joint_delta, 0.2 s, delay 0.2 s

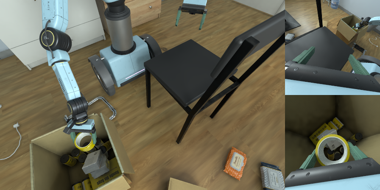R joints 36 34 -51 33 -145 35 48, 507 -524 331, 36 -32 -88, -60 -80 4, 93. L joints 115 67 -147 125 -128 5 26, 408 204 646, 45 -64 -62, -82 -58 0, 110. Torso joints 10. Camera 892 -386 1059, -50 29 -81, 56 83 -5

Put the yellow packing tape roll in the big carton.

R532441503366536439426496 L500500499499500498500500
